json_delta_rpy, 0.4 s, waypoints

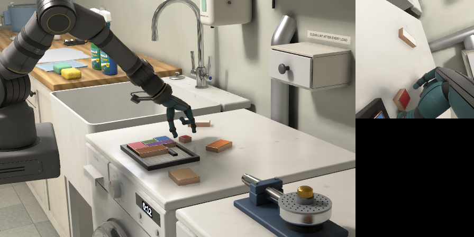R 537 -3 880, 12 -32 -94, 93 36 0, 35, tips 12 7 105, 12 72 106, 6 36 62. Base. Camera 127 -1579 1373, 23 93 -27, 97 -25 -4

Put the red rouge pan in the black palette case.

{"arm": {"position": {"x": 0.6, "y": -0.3, "z": -13.1}, "rotation": {"roll": -0.1, "pitch": 0.0, "yaw": 0.2}, "grip": 0.14, "thumb": {"thumb_x": 0.0, "thumb_y": 16.1, "thumb_z": 0.1}, "index": {"index_x": 0.0, "index_y": -16.1, "index_z": 0.1}, "middle": {"middle_x": 0.0, "middle_y": 0.1, "middle_z": -0.5}}, "base": {"forward": 0.6, "left": 0.1, "turn_left": 0.0}}
